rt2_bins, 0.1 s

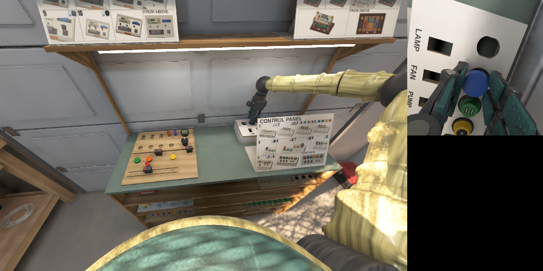R 802 -470 969, 0 1 -100, 100 -8 0, 33. Base. Head -10 44. Camera 132 -16 1518, 71 -12 -69, -17 -98 0

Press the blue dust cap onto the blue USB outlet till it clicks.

0 129 128 128 128 128 128 203 128 128 128 128 128
